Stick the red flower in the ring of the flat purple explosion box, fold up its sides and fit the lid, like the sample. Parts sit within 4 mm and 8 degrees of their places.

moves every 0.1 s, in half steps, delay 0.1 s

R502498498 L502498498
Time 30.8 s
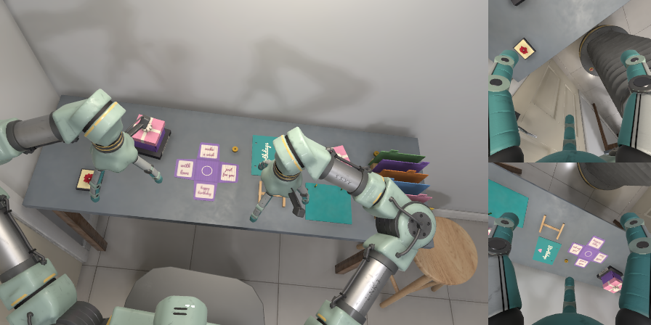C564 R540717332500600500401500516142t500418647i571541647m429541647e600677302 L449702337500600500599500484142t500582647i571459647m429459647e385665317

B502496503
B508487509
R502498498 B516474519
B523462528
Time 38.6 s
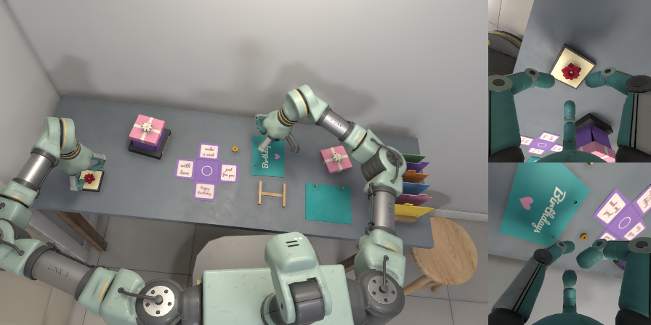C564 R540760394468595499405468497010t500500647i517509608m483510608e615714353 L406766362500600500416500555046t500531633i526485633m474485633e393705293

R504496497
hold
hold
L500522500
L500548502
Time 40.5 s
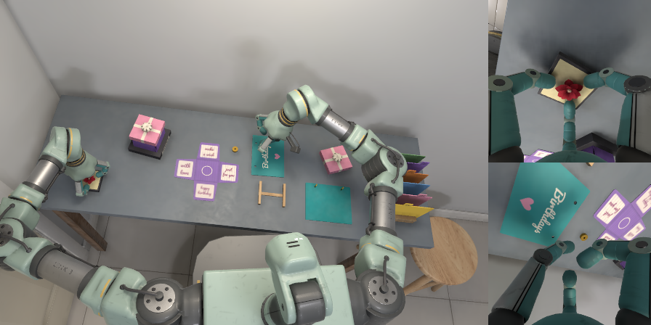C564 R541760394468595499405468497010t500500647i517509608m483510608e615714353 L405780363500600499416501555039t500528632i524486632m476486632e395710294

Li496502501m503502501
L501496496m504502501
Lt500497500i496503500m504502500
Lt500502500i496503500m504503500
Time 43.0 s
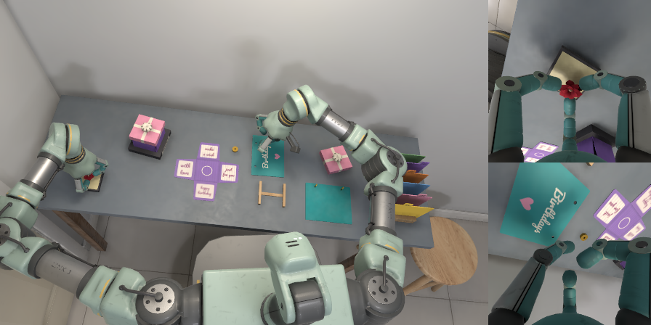C564 R541760394468595499405468497010t500500647i517509608m483510608e615714353 L409771364500600499416501555027t500523632i518490633m482490632e394708295

L621434516
L646444517500498500500
L661460521
L668470519
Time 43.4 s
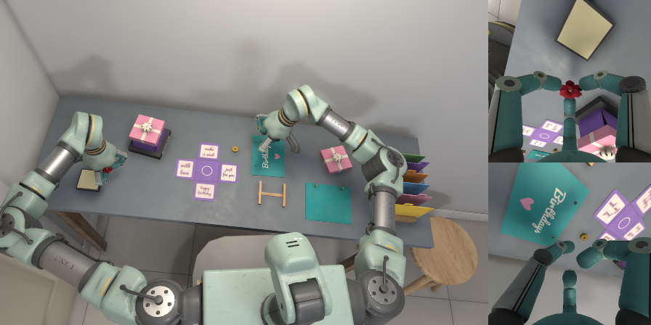C564 R541760394468595499405468497010t500500647i517509608m483510608e615714353 L428764366500600499416501554027t500523632i518490632m482490632e398706303

L671482521
L673490520502500500500
L671500521
L671506521
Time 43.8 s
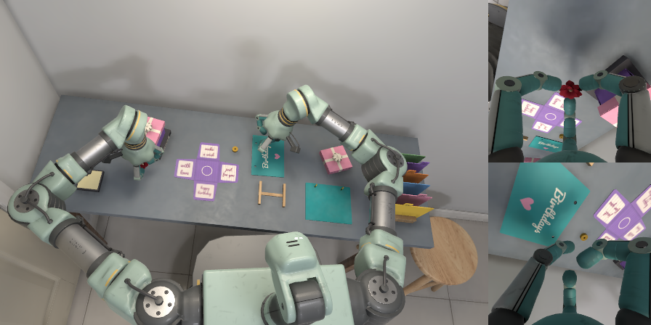C564 R541760394468595499405468497010t500500647i517509608m483510608e615714353 L455762370500600500416500554027t500523632i518490632m482490632e408708318

L671516521500498500500
L668524519
L660536519
L643544516
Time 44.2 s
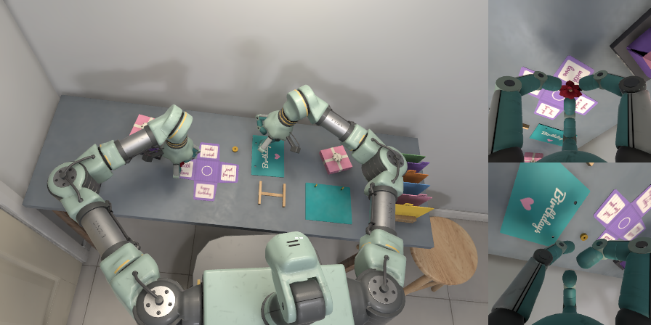C564 R541760394468595499405468497010t500500647i517509608m483510608e615714353 L482766374500600500415500553027t500523632i518490632m482490632e425713333

L612552511
L577554508502500500500
L541540502
L518522501
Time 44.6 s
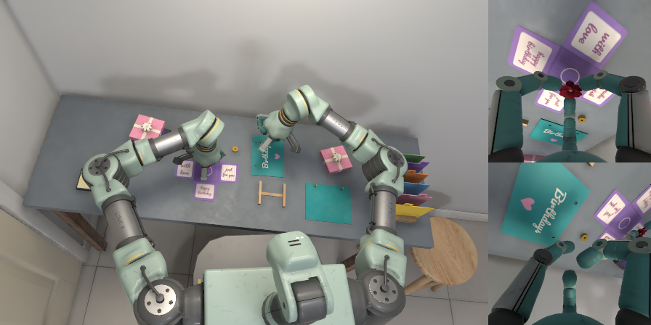C564 R541760394468595499405468497010t500500647i517509608m483510608e615714353 L497774376500600500415500553027t500523632i518490632m482490632e437719339

hold
hold
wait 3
L498498498
L496498499
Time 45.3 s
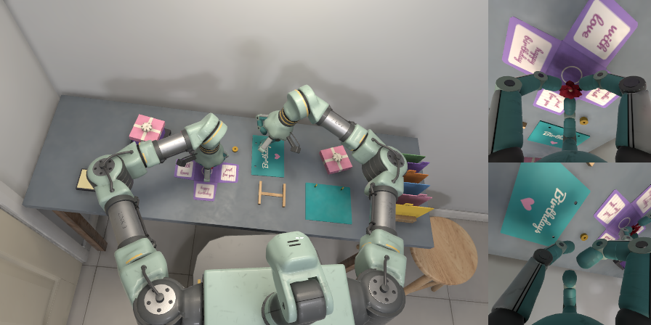C564 R541760394468595499405468497010t500500647i517509608m483510608e615714353 L498775376500600500415500553027t500523632i518490632m482490632e438720339

hold
hold
hold
hold
L502516498
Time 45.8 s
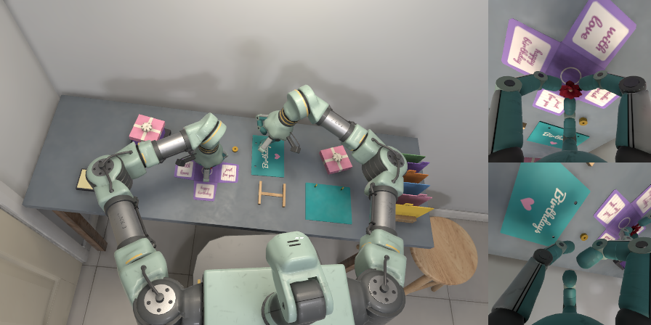C564 R541760394468595499405468497010t500500647i517509608m483510608e615714353 L497775376500600500415500553027t500523632i518490632m482490632e437720339

L502534498
L502544498
L502538498500498500500
L500522498
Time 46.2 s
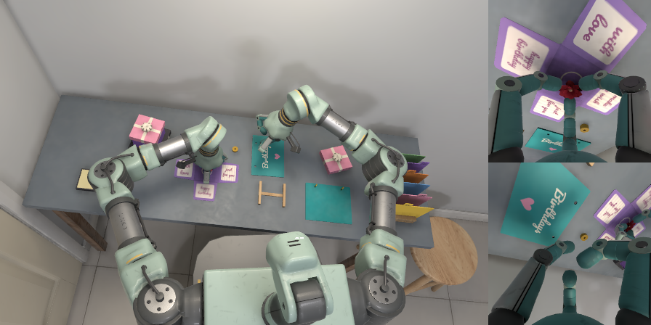C564 R541760394468595499405468497010t500500647i517509608m483510608e615714353 L497781376500600500415500553027t500523632i518490632m482490632e438723338

L500510498
L500502498500500500500
hold
hold
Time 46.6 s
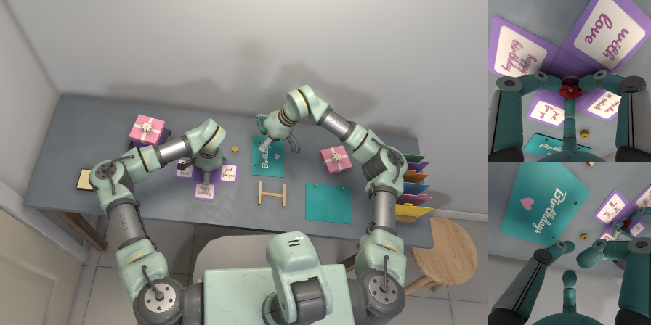C564 R541760394468595499405468497010t500500647i517509608m483510608e615714353 L497783376500600500415500552027t500523632i518490632m482490632e438724338

Lt500499499i499501499m501501499
L500496498i499500500m501500500
L500492498t500501500i501500500m499500500
L500486498t500502500i502499500m498499500
L500474498t500504500i503498500m497498500
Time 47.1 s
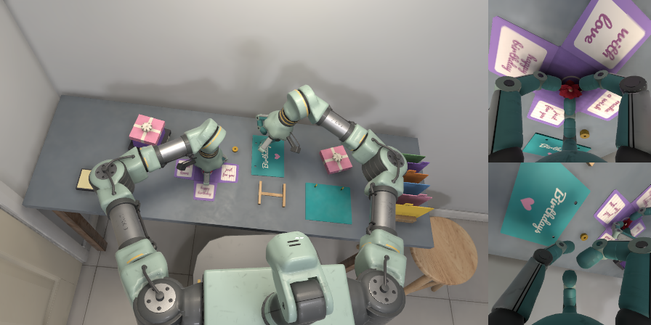C564 R541760394468595499405468497010t500500647i517509608m483510608e615714353 L497782376500600500415500553029t500524632i519489633m481489633e438724338

L502462498t500505500i504498500m496498500
L502452498i505497500m496497500
L500448498t500501500
L500456498
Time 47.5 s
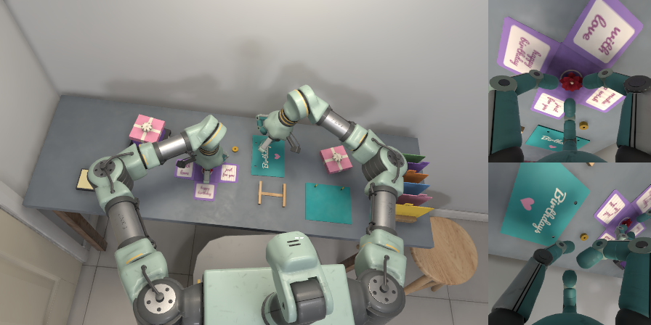C564 R541760394468595499405468497010t500500647i517509608m483510608e615714353 L497776376500600500415500553039t500528632i524487633m477487633e437720339

L500468498
hold
hold
hold
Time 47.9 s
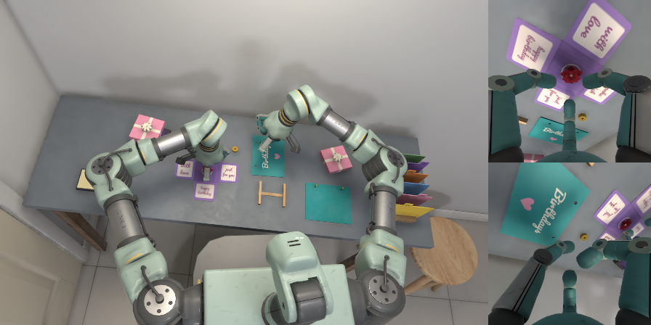C564 R541760394468595499405468497010t500500647i517509608m483510608e615714353 L497772376500600500415500553040t500528632i525486633m476486633e437718340

hold
Lt500497502i499500502m500500502
Lt500485507i496501510m503502510
Lt500466508i492502518m506504519
Lt500452501i491501519m508506519
Lt500455492i491501512m507505512
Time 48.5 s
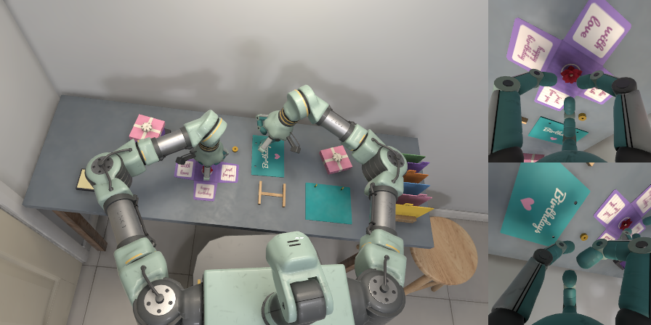C564 R541760394468595499405468497010t500500647i517509608m483510608e615714353 L497772376500600500415500553020t500498642i521485650m478487651e437718340

Lt500471490i492502505
Lt500483490m505503500
Lt500495496i496502499
Lt500503502i495504491m510506490
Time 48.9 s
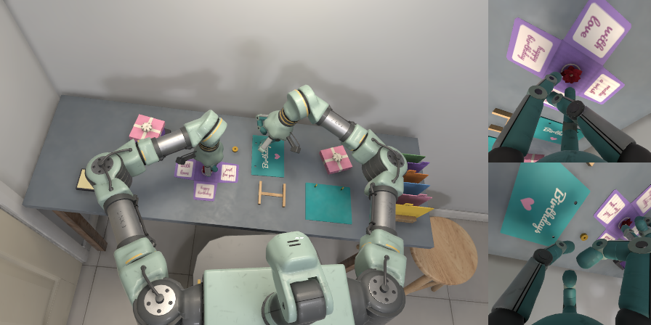C564 R541760394468595499405468497010t500500647i517509608m483510608e615714353 L497772376500600500415500553031t500468631i514487655m484491655e437718340

Lt500521514i497505475m505503476
Lt500532517i501504460m499499460
Lt500524511i508499462m491494463
Lt500517507i504497477m494494478
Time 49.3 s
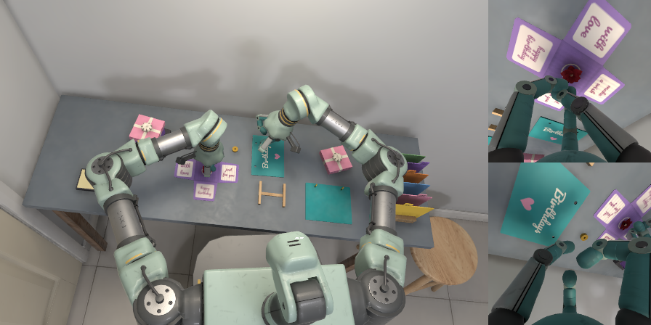C564 R541760394468595499405468497010t500500647i517509608m483510608e615714353 L497772376500600500415500553013t500486641i514495622m486495622e437718340

Lt500509504i501497487m499496487
Lt500506502i503498497m498498497
Li502498497m498499497
L500504500
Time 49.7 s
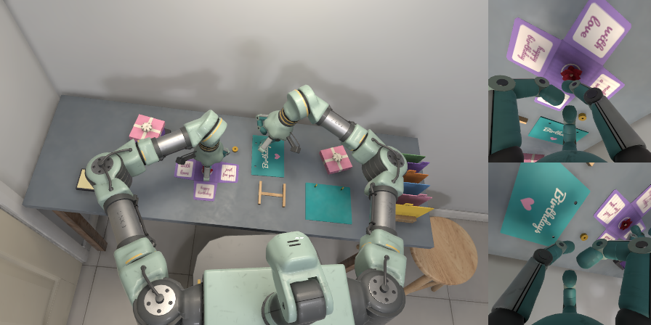C564 R541760394468595499405468497010t500500647i517509608m483510608e615714353 L497772376500600500415500553009t500497646i515491609m484491609e437718340

L498516500
L498524502
L498526500
L498518500
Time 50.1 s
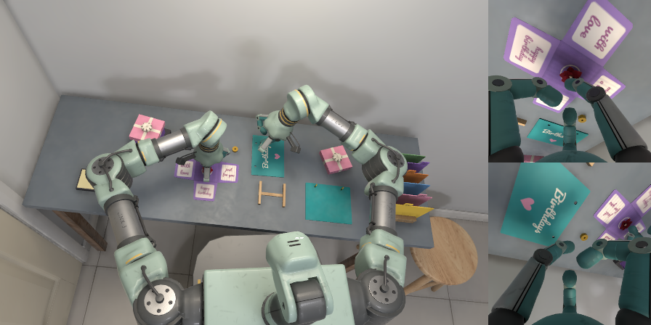C564 R541760394468595499405468497010t500500647i517509608m483510608e615714353 L497775377500600500415500553009t500500647i516490608m483491608e437720339

hold
L500506498500502500500
hold
hold
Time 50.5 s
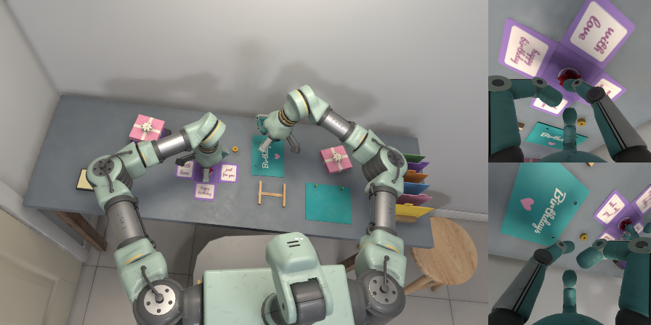C564 R541760394468595499405468497010t500500647i517509608m483510608e615714353 L497776377500600500415500553010t500498646i516490608m483491608e437720339

Lt500503502
hold
Lt500504502
hold
Lt500504503
R496498499 L502504498t500504503
R478498504500500502500 L502498498t500505503
R454502513501500506500 L501490496500498500500
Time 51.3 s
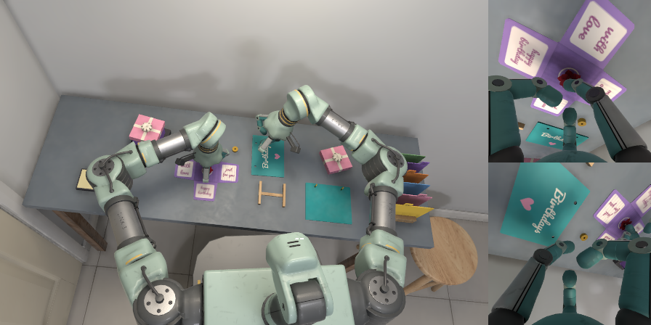C564 R540760394468595499405468497010t500500647i517509608m483510608e615714353 L497776377500600500415500553010t500499646i516490608m483491608e437720339

R419508522500500510500 L500478490500494500500t500505503
R389518529501500514500 L498466478502484498500
R368526533499500516500 L496462458501468494500t500499500
R360536535501500518500 L494468438500450490500t500497498
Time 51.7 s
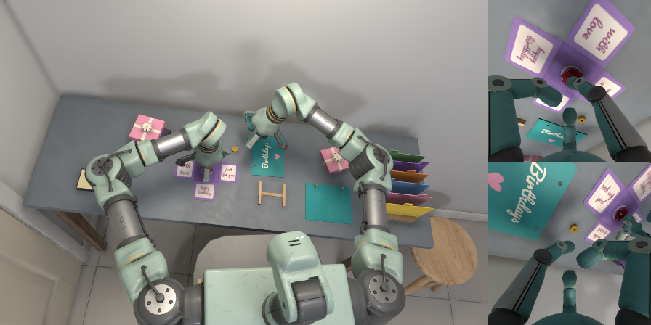C564 R525763399462593498407462497010t500500647i517509608m483510608e602717355 L497772375501600501412501547011t500503649i516490608m483491608e436719339

R362544534500500520500 L493480422500434488500
R374554532502500520500 L492492416497426486500
R399558525502502520500 L493506418497424486500
R430556517501502516500 L494518428495428487500e467554453
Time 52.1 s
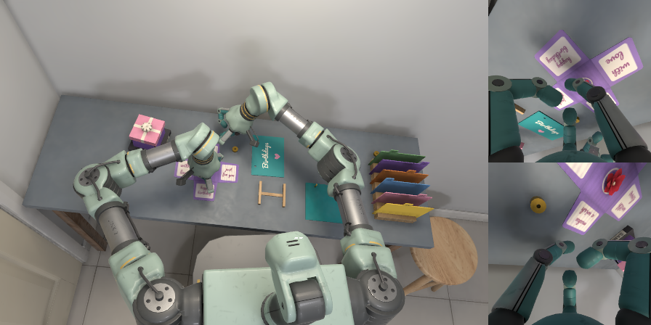C564 R504770404453588498412453497010t500500647i517509608m483510608e582722355 L496770362508600502401508512009t500500647i516490608m483491608e429725332

R463540509 L497526443496438489500e474550458
L499530462494452491500
L502522477497470494500
hold
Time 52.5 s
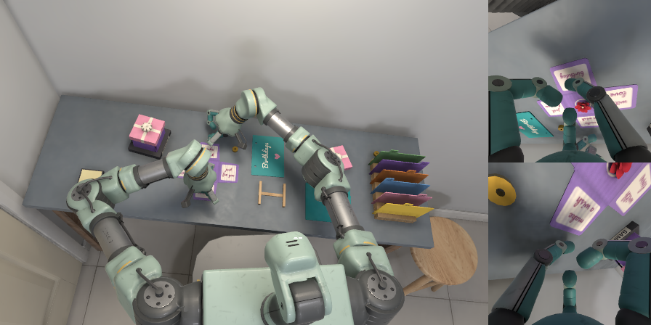C564 R499776406449586498414449498010t500500647i517509608m483510608e577725354 L495775355513599503403513482009t500500647i516490608m483491608e425732326

hold
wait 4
L504498499
hold
hold
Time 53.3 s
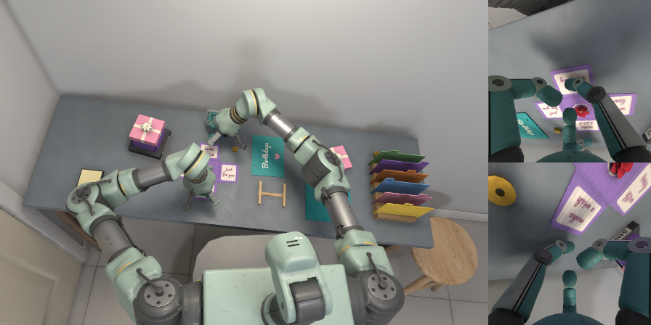C564 R499776406449586498414449497010t500500647i517509608m483510608e577725354 L495776355513599503403514480009t500500647i516490608m483491608e425733326

hold
L502498498
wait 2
R501506496500500502500 L500508498
R501518494 L498518498
R500524492 L498526498
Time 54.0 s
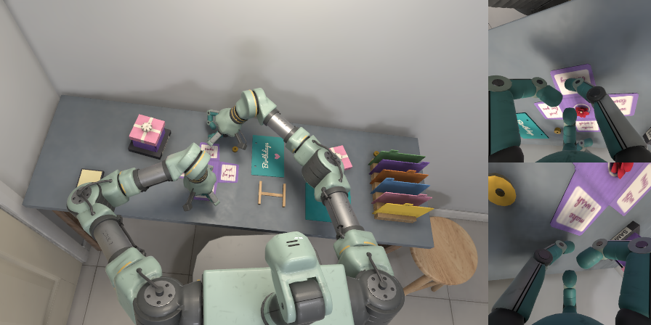C564 R499777406449586499414449497010t500500647i517509608m483510608e577726354 L495777355513599503403514480009t500500647i516490608m483491608e425734325

R502522491 L498524498
R502512489 L500518498
R502504487 L499512496
R502500487 L500512498
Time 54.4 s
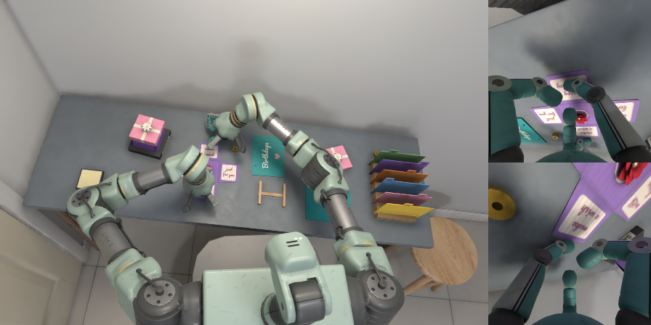C564 R499780404448586499414448497010t500500646i517509608m483510608e577728353 L494779355513599503403514480011t500497645i516490608m483491608e425735324

R502498487 L502510498
R502496489 Lt500505503
R502492487
R500486488 L504506499500500500500t500506504
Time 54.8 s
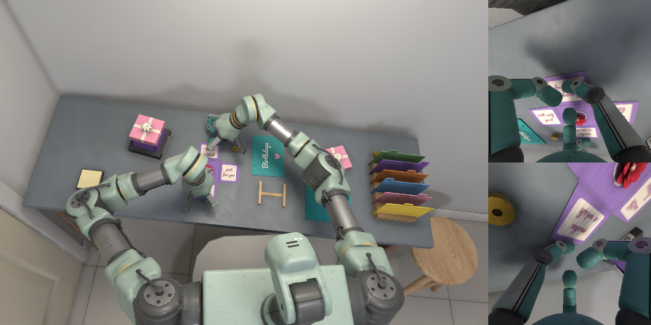C564 R499780404448586499414448497010t500500647i517509608m483510608e578728353 L494780355514599503403514480012t500495643i516490608m483491608e424736324

R500480488 L504506499t500507505
R500474488 Lt500508505
R499472486 Lt500509506
R501472482 Lt500510506
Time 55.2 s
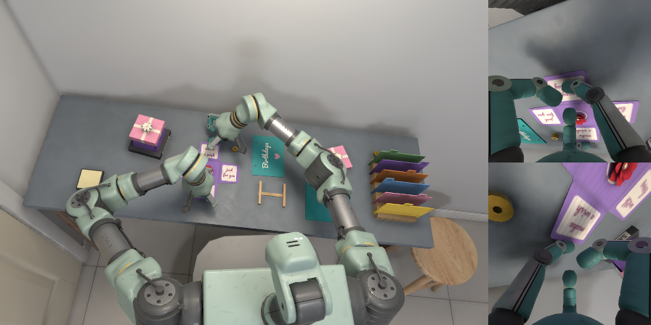C564 R499777403448586500414448497010t500500646i517509608m483510608e580727353 L494780355514599503403514480012t500495643i516490608m483491608e424736324

R500472480 Lt500511507
R498472480t500499501 Lt500512507
R499476482 Lt500513508
R499490494 L504506499t500514508
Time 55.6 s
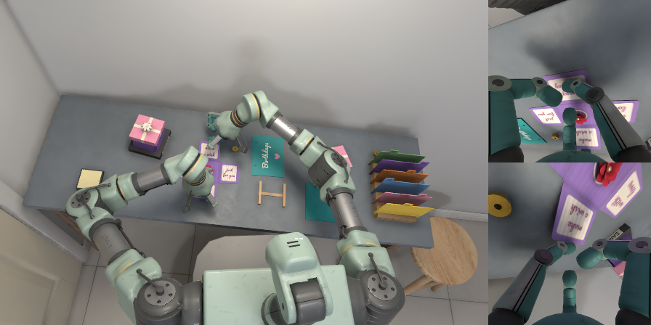C564 R499772401448586499414448497011t500502646i517509608m483510608e582726354 L495780355514599503403514480012t500496644i516490608m483491608e424736324

R500504508t500497502 L504504499t500515508
R500522520t500497502 L504504499
R501530524t500497502 Lt500515507
R501524518 Lt500515507
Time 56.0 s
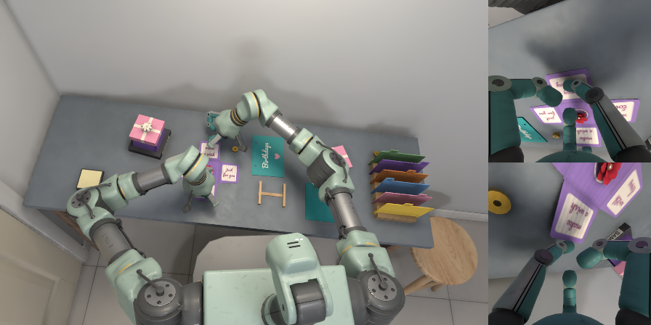C564 R499775404448586498414448497010t500499648i517509608m483510608e579726354 L495779355514599503403514480011t500498646i516490608m483491608e425735324

Rt500501499 L502506498t500515507
Lt500516507
R502498500
hold
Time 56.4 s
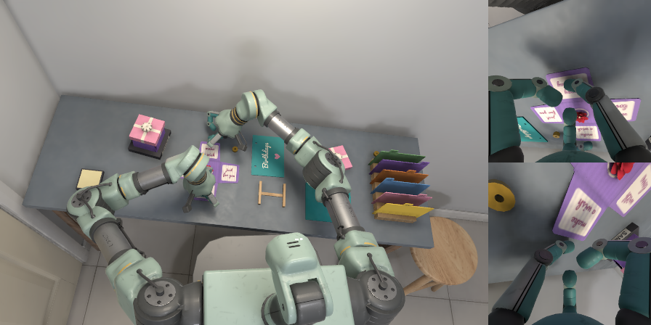C564 R499777405448586498414448497010t500500647i517509608m483510608e577726354 L495779355514599503403514480010t500499647i516490608m483491608e425735324

hold
R501502496 Lt500515506
R503506493
R504508489
R504504487 Lt500515507
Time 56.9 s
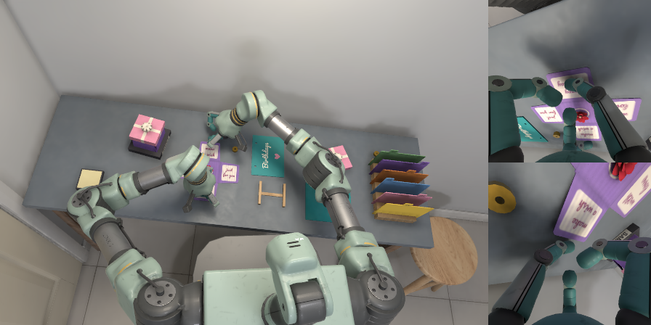C564 R500778404448586499414448497010t500500647i517509608m483510608e578727354 L495779355514599503403514480009t500500646i516490608m483491608e425735324

R501498486
R500492488
R500486490
R500480490
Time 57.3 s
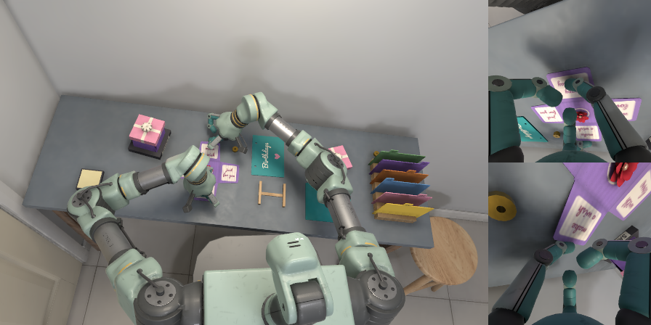C564 R500777403448586499414448497010t500500646i517509608m483510608e579727353 L495779355514599503403514480009t500500647i516490608m483491608e425735324

R500470488
R499462486
R501450482
R500444478
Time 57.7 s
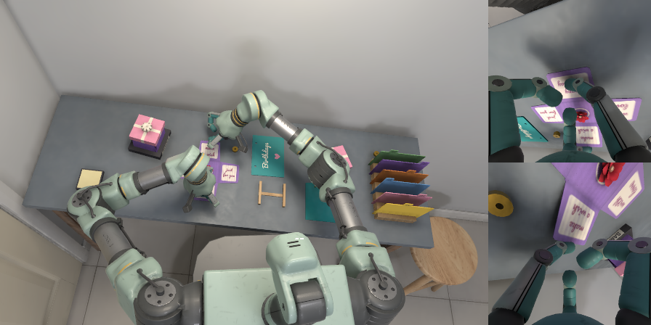C564 R499772402448586499414448497010t500500646i517509608m483510608e581725354 L495779355514599503403515480009t500500647i516490608m483491608e425735324

R499440474
R499440472t500499501
R498442470
R500446467
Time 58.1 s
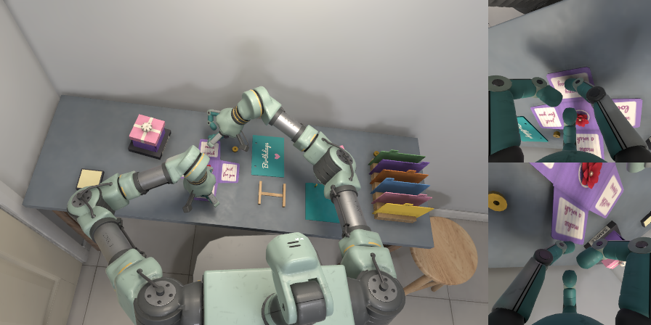C564 R499762397448586499414448497010t500500647i517509608m483510608e585722355 L495779355514599503403515480009t500500647i516490608m483491608e425735324

R500456469
R500468478 L498506498
R501492494
R500516512 L498504498
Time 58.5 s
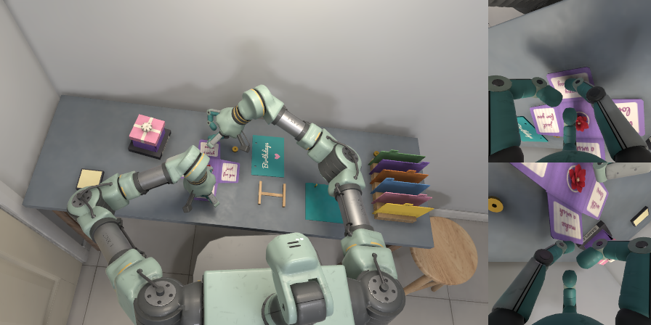C564 R499757394448586499414448497010t500500647i517509608m483510608e587720356 L495779355514599503403515480009t500500647i516490608m483491608e425735324

R502542530t500500499
R502562540 L500504498
R504572542 L502502498
R504574542500500502500 L501496496500500498500t500512505
